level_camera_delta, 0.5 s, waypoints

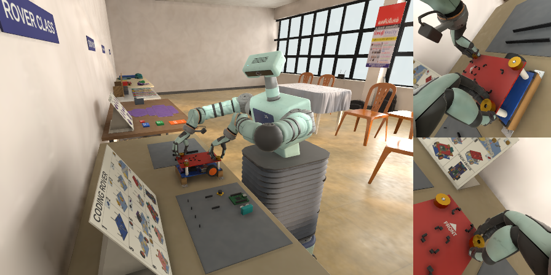R -132 459 986, 1 100 0, -88 1 -47, 17, tips 13 24 104, 21 54 106, 5 53 105. L 49 457 949, 1 100 2, 100 -1 5, 22, tips 13 -22 105, 20 -56 106, 5 -57 106. Base. Camera 560, 0 35 94, 100 1 0

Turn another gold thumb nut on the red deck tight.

R501499499500462501508t500496500i499504500m500505500 L500501500499538500479t502485496i499508498m500508497 B500500500
